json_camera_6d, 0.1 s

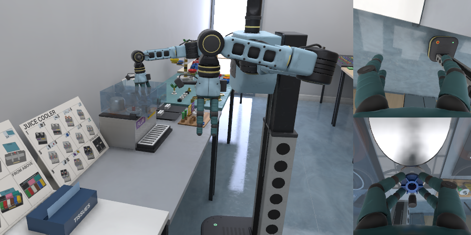R -180 -117 1724, 12 95 29, 28 -31 91, 25, tips 19 -21 130, 19 21 130, -19 22 131, -19 -22 131. L 84 14 875, -1 94 33, 8 -33 94, 112, tips 19 66 131, 19 -66 131, -19 -66 131, -19 66 131. Base. Camera 677, 2 -94 -33
{"right": {"position": [-0.180, -0.117, 1.724], "rotation": [-0.953, 0.031, 0.300, 0.276, -0.314, 0.908], "gripper": 0.025, "thumb": [0.019, -0.021, 0.130], "index": [0.019, 0.021, 0.130], "middle": [-0.019, 0.022, 0.131], "ring": [-0.019, -0.022, 0.131]}, "left": {"position": [0.084, 0.014, 0.875], "rotation": [-0.997, -0.039, 0.070, 0.079, -0.328, 0.941], "gripper": 0.112, "thumb": [0.019, 0.066, 0.131], "index": [0.019, -0.066, 0.131], "middle": [-0.019, -0.066, 0.131], "ring": [-0.019, 0.066, 0.131]}, "base": [0.000, 0.000, 0.000]}

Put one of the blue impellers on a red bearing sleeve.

{"right": {"position": [-0.178, -0.113, 1.725], "rotation": [-0.955, 0.017, 0.295, 0.276, -0.307, 0.911], "gripper": 0.010, "thumb": [0.019, -0.017, 0.129], "index": [0.019, 0.013, 0.128], "middle": [-0.019, 0.012, 0.128], "ring": [-0.019, -0.012, 0.128]}, "left": {"position": [0.084, 0.014, 0.875], "rotation": [-0.997, -0.039, 0.070, 0.079, -0.328, 0.941], "gripper": 0.112, "thumb": [0.019, 0.066, 0.131], "index": [0.019, -0.066, 0.131], "middle": [-0.019, -0.066, 0.131], "ring": [-0.019, 0.066, 0.131]}, "base": [0.000, 0.000, 0.000]}
